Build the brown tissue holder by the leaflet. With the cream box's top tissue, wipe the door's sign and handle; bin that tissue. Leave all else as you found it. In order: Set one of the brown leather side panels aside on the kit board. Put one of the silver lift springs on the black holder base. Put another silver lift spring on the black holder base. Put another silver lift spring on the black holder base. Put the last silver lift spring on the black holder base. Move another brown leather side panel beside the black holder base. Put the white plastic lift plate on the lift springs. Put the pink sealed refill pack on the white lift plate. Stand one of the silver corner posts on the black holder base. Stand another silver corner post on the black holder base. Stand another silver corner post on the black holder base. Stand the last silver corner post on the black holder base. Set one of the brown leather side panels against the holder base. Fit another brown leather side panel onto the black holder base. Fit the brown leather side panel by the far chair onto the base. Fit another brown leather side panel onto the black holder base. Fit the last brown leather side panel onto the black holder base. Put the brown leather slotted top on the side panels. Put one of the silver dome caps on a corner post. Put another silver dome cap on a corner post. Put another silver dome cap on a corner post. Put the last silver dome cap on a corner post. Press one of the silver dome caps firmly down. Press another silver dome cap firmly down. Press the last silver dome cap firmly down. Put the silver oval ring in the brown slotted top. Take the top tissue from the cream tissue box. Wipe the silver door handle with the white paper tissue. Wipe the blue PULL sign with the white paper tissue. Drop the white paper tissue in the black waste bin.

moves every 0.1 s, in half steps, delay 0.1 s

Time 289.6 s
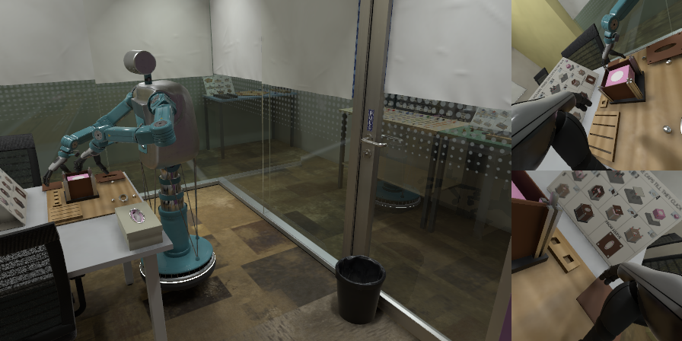C520 R231684722506600505424508435096t515478618i521614619m504615620e273623803 L314644644500600500596500473096t515529613i522378614m504377615e406592618

R547498487500506498500
R543498490500506500500
R528498492
hold
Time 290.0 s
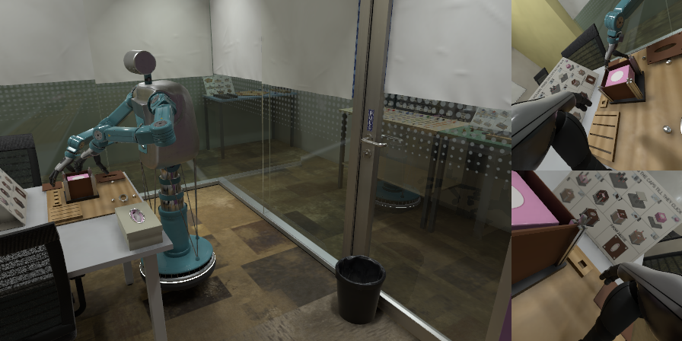C520 R240684719507600505422508438096t515478618i521615619m504615620e274625803 L314644644500600500596500473096t515529613i522378614m504377615e406592618

hold
hold
R500514500
R500528500
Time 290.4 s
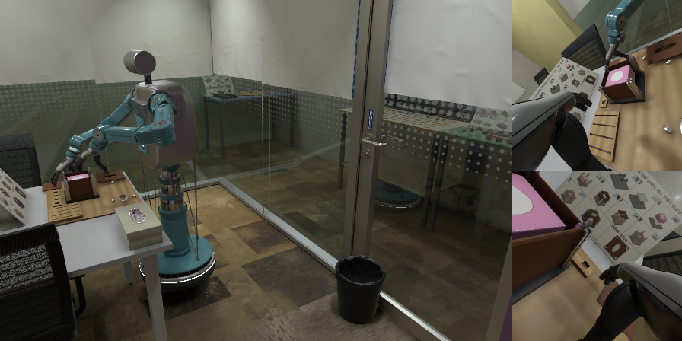C520 R241684719506600505421508439096t515478618i521615619m504615620e275626803 L314644644500600500596500473096t515529613i522378614m504377615e406592618

R500528502
R498518502
R494510508
R493504512
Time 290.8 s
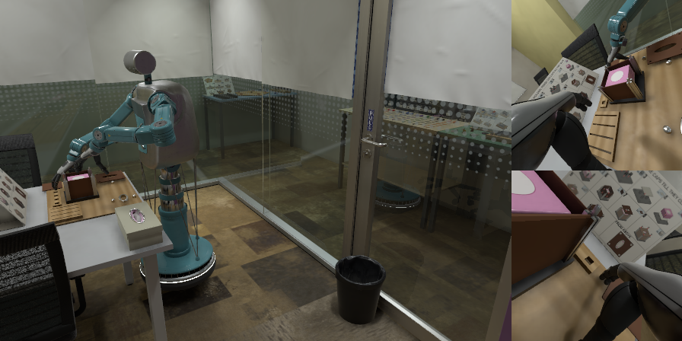C520 R241689719507600505421508439096t515478618i521615619m504615620e276627802 L314644644500600500596500473096t515529613i522378614m504377615e406592618

R491502517
R491500517
R491500515m499500500
R493500512
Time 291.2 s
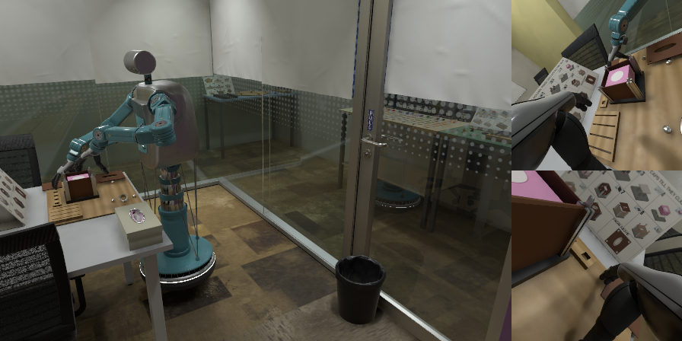C520 R239689723506600505422508439096t515478618i521615619m504615620e276627805 L314644644500600500596500473096t515529613i522378614m504377615e406592618

R494500508
R498500504
hold
hold
R500484498t500504502i500496502m500497502
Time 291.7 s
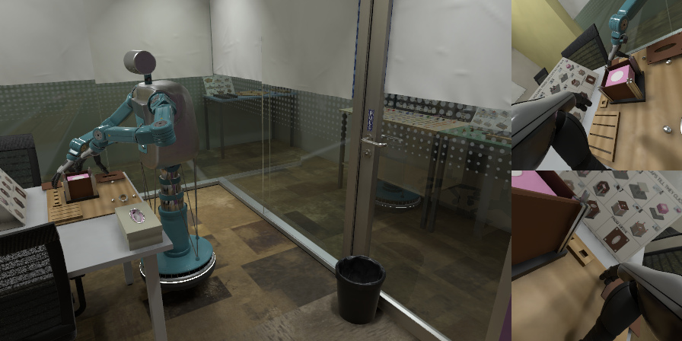C520 R238689724506600505421508439096t515478618i521615619m504615620e276626806 L314644644500600500596500473096t515529613i522378614m504377615e406592618

R496468500t500505502i500497501m500499500
R478468507500502500500t500512504i500493503m500497501
R461482514498502502500t500518505i500490504m500494501
R447494519498504502500t500499499i500501499m500501500
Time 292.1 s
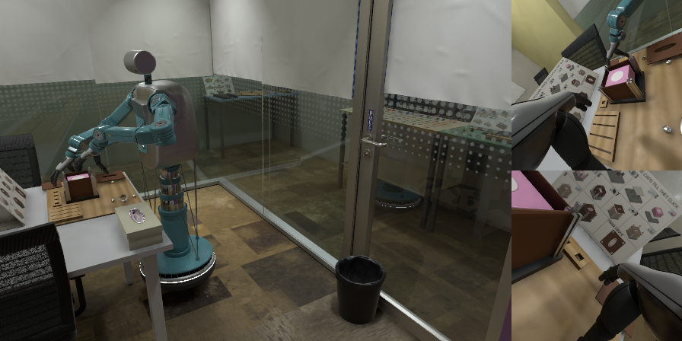C520 R236684725506600505421508439096t515486621i521610621m504613621e274624807 L314644644500600500596500473096t515529613i522378614m504377615e406592618

R445500523498504502500t500501500i500499500m500499500e488484507
R445502523496504502500t500490498i500505499m500501501
R443504523496504504500t500498500i500500501m500499501
R443504523496504504500t500507501i500494502m500497501
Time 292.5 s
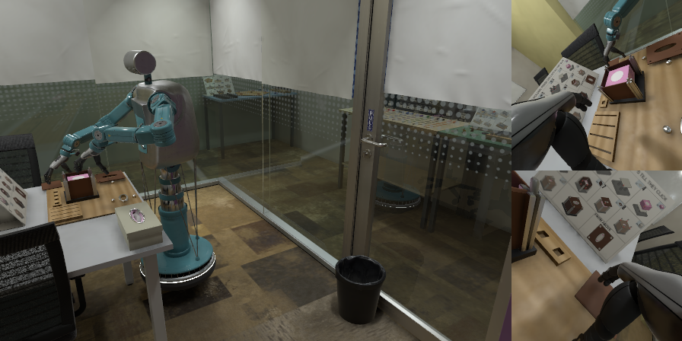C520 R225684729505600503419506441096t515488622i521609622m504612622e272622808 L314644644500600500596500473096t515529613i522378614m504377615e406592618

R445502523496504504500t500497499i500501500m500500501
R445502521496504504500i500503499
R447504521498504504500m500501500
R459516516
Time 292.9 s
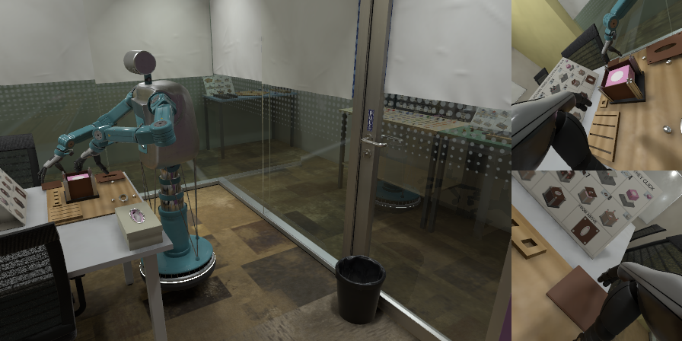C520 R213684733502600500418502443096t515485621i521610622m504611623e271620807 L314644644500600500596500473096t515529613i522378614m504377615e406592618

R475526511498502502500
R490520505
hold
R500500500
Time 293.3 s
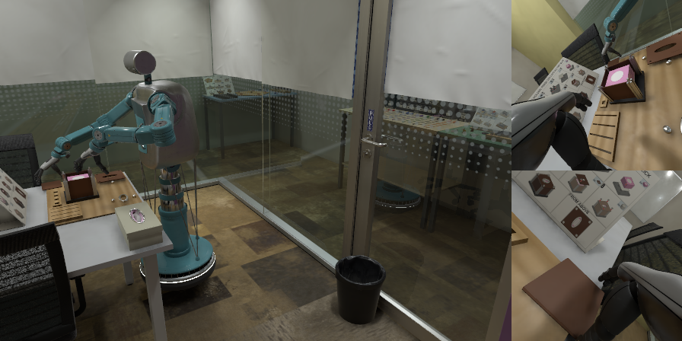C520 R207688736501600499417500444096t515483621i521611622m504611623e271620805 L314644644500600500596500473096t515529613i522378614m504377615e406592618

hold
hold
R500506500
R500510500
R500514500
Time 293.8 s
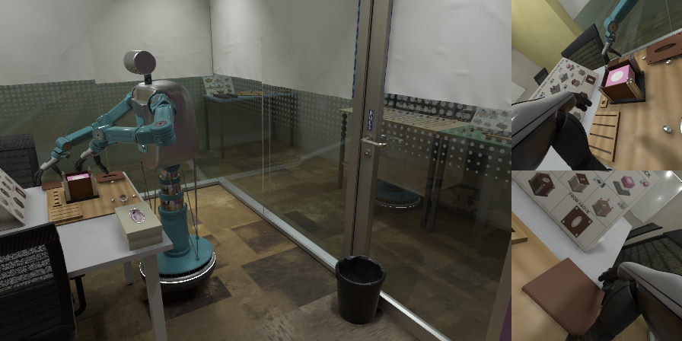C520 R207689736501600499417500444096t515483621i521611622m504611623e271621804 L314644644500600500596500473096t515529613i522378614m504377615e406592618

R500512500
R500508500
hold
hold
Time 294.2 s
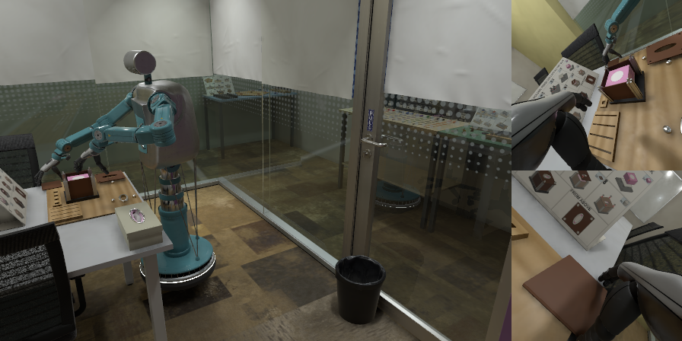C520 R207691736501600499417500444096t515483621i521611622m504611623e271621803 L314644644500600500596500473096t515529613i522378614m504377615e406592618

hold
Rt500507503i500493503m500495503
Rt500512504i500488504m500489503
Rt500505501i500497501m500499500
Rt500506502i500498501m500500499
Rt500510503i500494502m500498501
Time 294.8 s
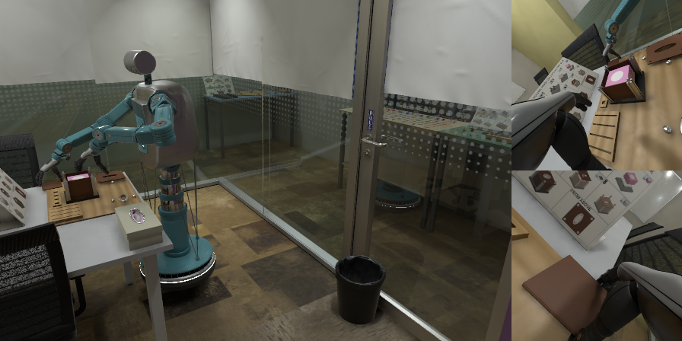C520 R207691736501600499417500444096t515490623i521603624m504604625e271621803 L314644644500600500596500473096t515529613i522378614m504377615e406592618

Rt500511503
Rt500513502i500492502m500493501
Ri500491502
hold
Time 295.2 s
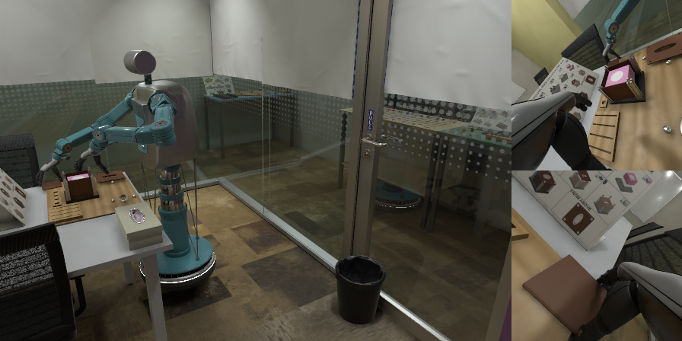C520 R207691736501600499417500445096t515492624i521603625m504603626e271621804 L314644644500600500596500473096t515529613i522378614m504377615e406592618

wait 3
Rt501518503i499488503m500495501
Rt501525504i499484504m500493501
R500496500i499483503
R502486500t501526503i499482503m500492501
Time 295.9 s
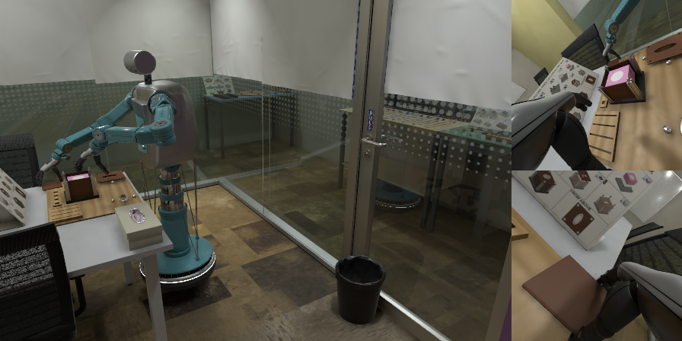C520 R207690736501600499417500444094t515493625i521603625m504602625e271621804 L314644644500600500596500473096t515529613i522378614m504377615e406592618

R506478494m500491500
R511476487
R515478483
R519482483
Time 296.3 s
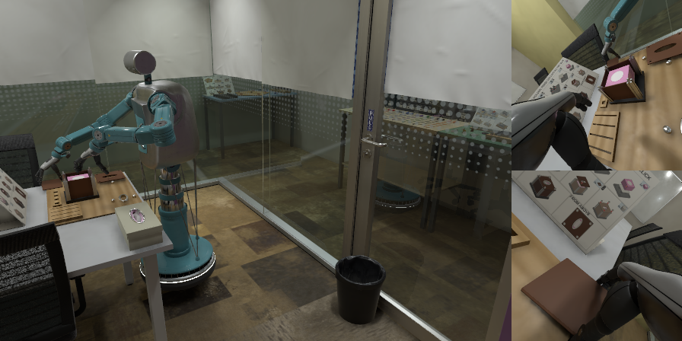C520 R209686734501600499417500445093t515493625i521602625m504601625e271620805 L314644644500600500596500473096t515529613i522378614m504377615e406592618

R521482481
R521482479
R517486483
R508492492
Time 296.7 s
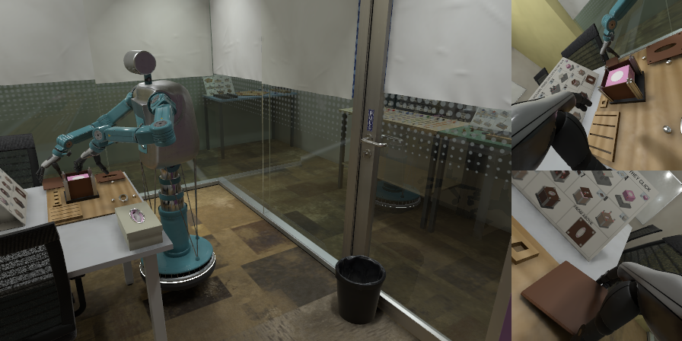C520 R213683730501600499417500444083t515500626i521597627m504598625e271621805 L314644644500600500596500473096t515529613i522378614m504377615e406592618

Rt500511499i500493500m500497500
R500500500t499480497i501512497m500504500
hold
hold
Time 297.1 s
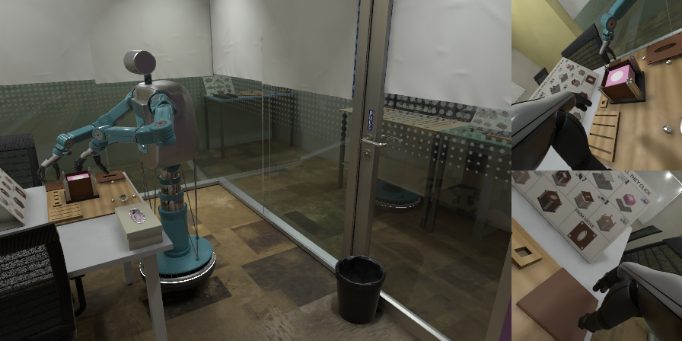C520 R214682730501600499417500445060t516515627i520586628m504594626e271621805 L314644644500600500596500473096t515529613i522378614m504377615e406592618

R526498497502492500500t500490499i500506500m500503500e499494512
R554496493504482498500t500490499i500506500m500508500
R578500490506474496500t500487496i500512496m500513497
R593506487506470496500m500511497
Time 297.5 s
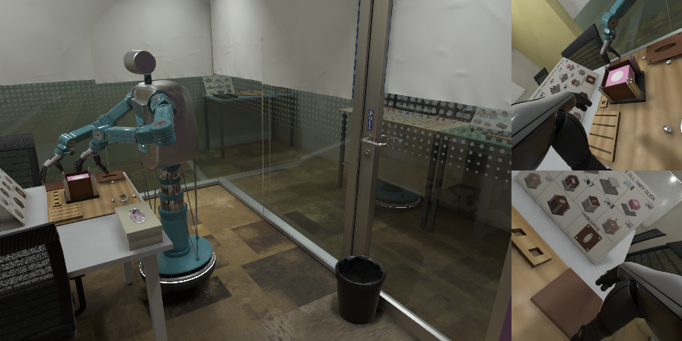C520 R221681729502600501422502438096t515492624i521602625m504602626e271620809 L314644644500600500596500473096t515529613i522378614m504377615e406592618

R599506485506468496500
R597508487506468494500i500506497
R584506489506472494500
R564504492504478496500
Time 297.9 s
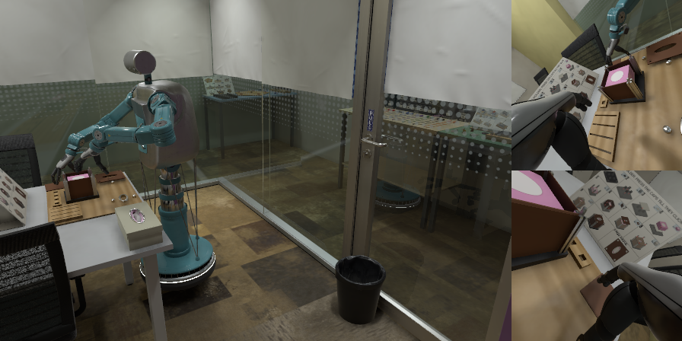C520 R239683726503600505436506423096t515483621i521607624m504611623e273621812 L314644644500600500596500473096t515529613i522378614m504377615e406592618

R534502494502488498500
R512500497
hold
hold
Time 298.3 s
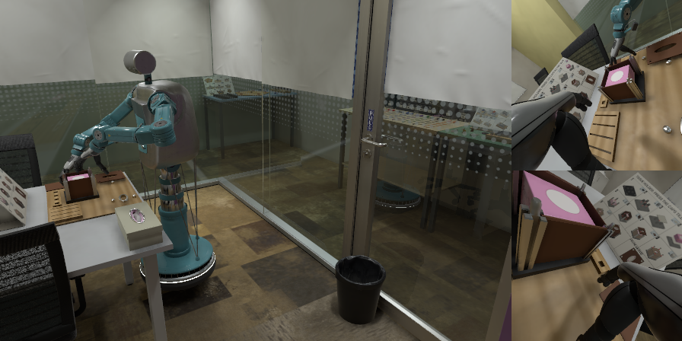C520 R248683725504600508444509417096t515483621i521608623m504611623e274622812 L314644644500600500596500473096t515529613i522378614m504377615e406592618

R498508502496500492500
R496514502491502486500
R496516502491502486500
R496514502491502488500
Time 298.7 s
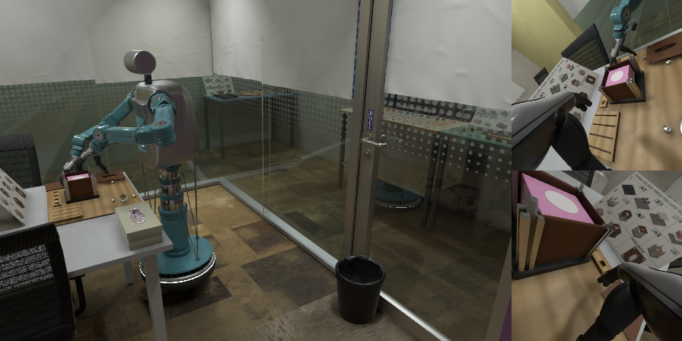C520 R248685725510599505445509417096t515483621i521608623m504611623e274622813 L314644644500600500596500473096t515529613i522378614m504377615e406592618

R498514500
R498514502498500496500
R496510506
R493504512
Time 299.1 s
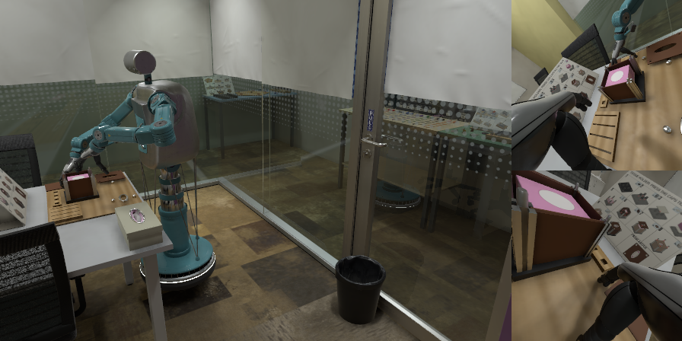C520 R248688725515599501444509417096t515483621i521608623m504611623e275623813 L314644644500600500596500473096t515529613i522378614m504377615e406592618

R493502520500498500500 L500500500
R493502526500494500500m499500500
R493502526500492500500
R491500527502492500500
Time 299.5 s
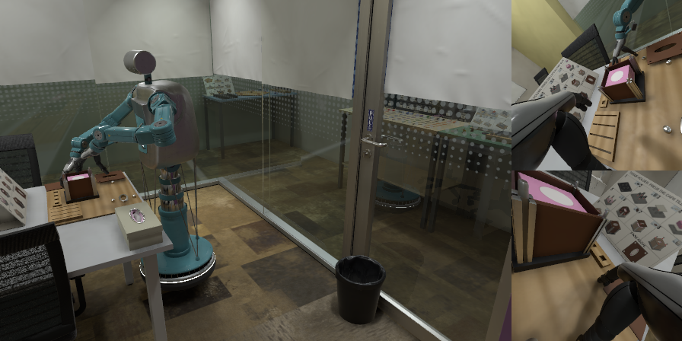C520 R246688730515599500447508416096t515483621i521608623m505613622e275621817 L314644644500600500596500473096t515529613i522378614m504377615e406592618

R489500527502492500500m499498501
R487500527500492500500
R487502527500492498500
R487502527500494498500e493482512
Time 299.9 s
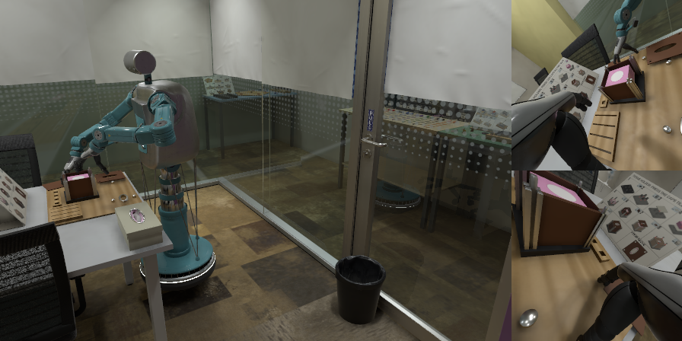C520 R244688735515599501452508413096t515483621i521608623m504612623e274619820 L314644644500600500596500473096t515529613i522378614m504377615e406592618

R485502525502494500500e493484510
R483502527502492500500m499497501
R485502525502492498500
R483502525502492498500
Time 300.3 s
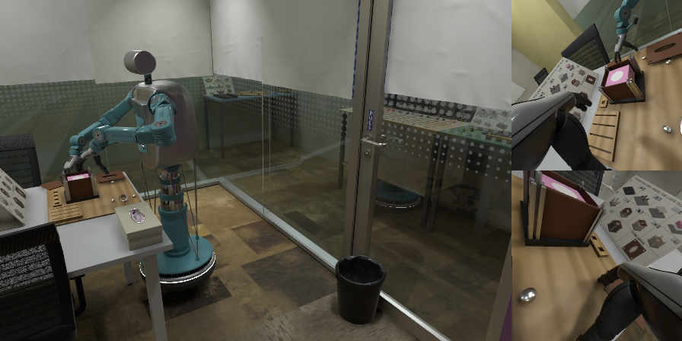C520 R241688741515599502458508410096t515483621i521608623m504612623e273615823 L314644644500600500596500473096t515529613i522378614m504377615e406592618

R481502523502492500500
R481502521500494500500
R489502515
Rm499497500
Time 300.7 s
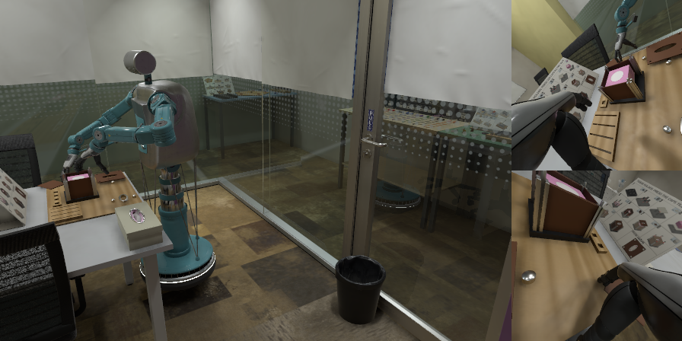C520 R237688745515599503462508408096t515483621i521608623m504612623e273614824 L314644644500600500596500473096t515529613i522378614m504377615e406592618

R498502500
hold
R500502500502500500500m499498500
hold
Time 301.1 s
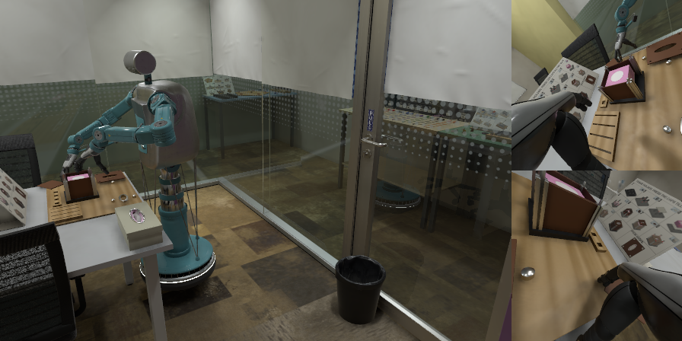C520 R237688745515599503462508408096t515483621i521608623m504610622e273614824 L314644644500600500596500473096t515529613i522378614m504377615e406592618

hold
R500484500m499499501
R496468496
R479470487498502502500m500501500
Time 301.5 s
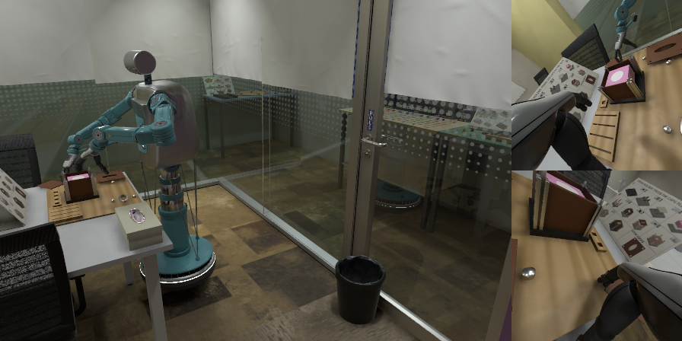C520 R237687746515599504463509408096t515483621i521608623m504610622e273614824 L314644644500600500596500473096t515529613i522378614m504377615e406592618

R463484482498502504500
R453494479498502506500
R449500477498502508500m501501500
R447504477496502508500
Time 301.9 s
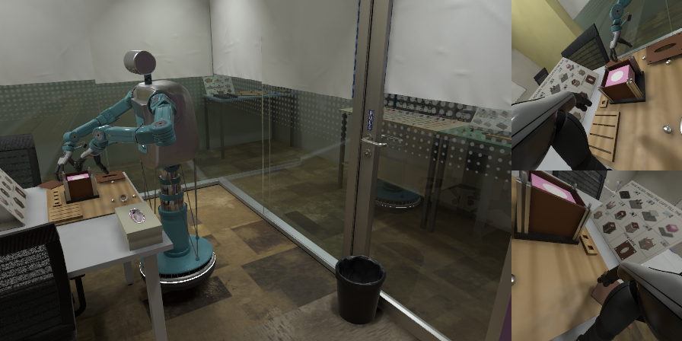C520 R229683742511599502461507408096t515483621i521608623m503611623e270614819 L314644644500600500596500473096t515529613i522378614m504377615e406592618

R447502477496502508500
R447504477498502508500
R447504477498504508500
R447504477496504508500
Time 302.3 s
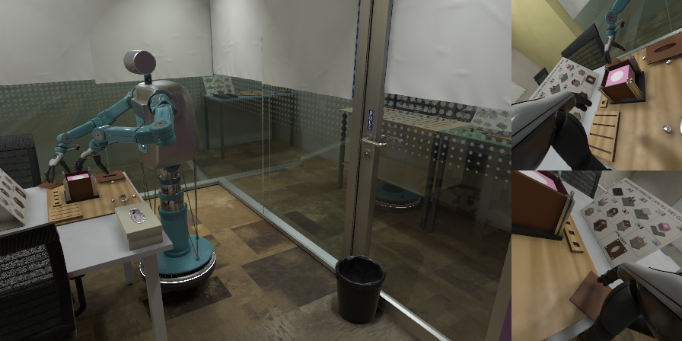C520 R219683737507600500460503408096t515483621i521608623m504611623e269615812 L314644644500600500596500473096t515529613i522378614m504377615e406592618

R449504479496502508500
R461514482498502506500
R473522487498502506500
R486518495
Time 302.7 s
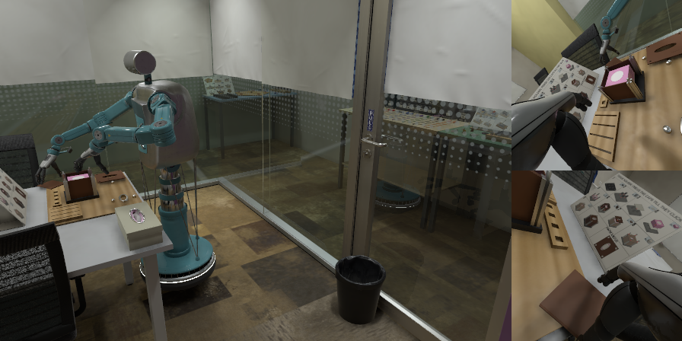C520 R208686732502600498458499409096t515483621i521608623m504611623e267616799 L314644644500600500596500473096t515529613i522378614m504377615e406592618

hold
hold
R500500500
hold
R500506500
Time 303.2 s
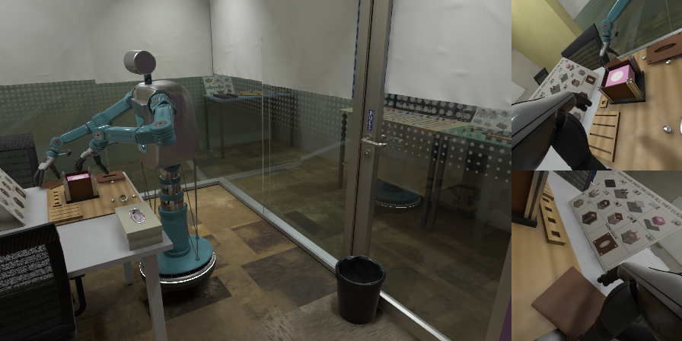C520 R207687732500600498457498410096t515483621i521608623m504611623e268617798 L314644644500600500596500473096t515529613i522378614m504377615e406592618

R500514500
R502518500
R502516500500498500500
R500510502
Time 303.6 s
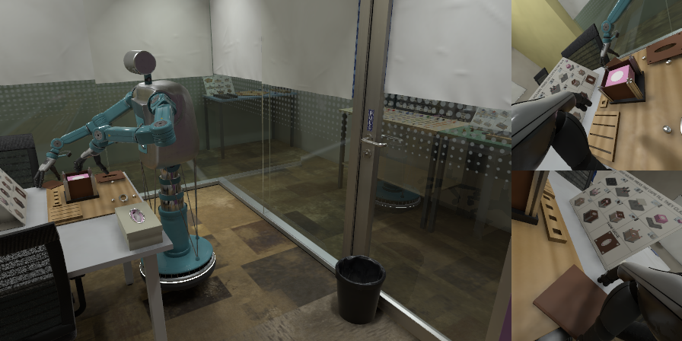C520 R207690732501600498458498409096t515483621i521608623m504611623e268618796 L314644644500600500596500473096t515529613i522378614m504377615e406592618

hold
hold
hold
Rt500507503i500494502m500494503
Rt500511504m500489503
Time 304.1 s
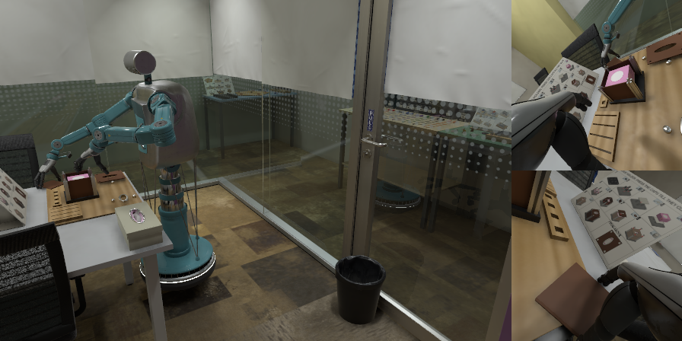C520 R207691732501600498458498409096t515484621i521606624m504610623e268618795 L314644644500600500596500473096t515529613i522378614m504377615e406592618

Rt500506502i500494501m500489502
Rt500499500i501502499m500496500
Rt501500500m500501500
Rt501506502i501500500m500501500
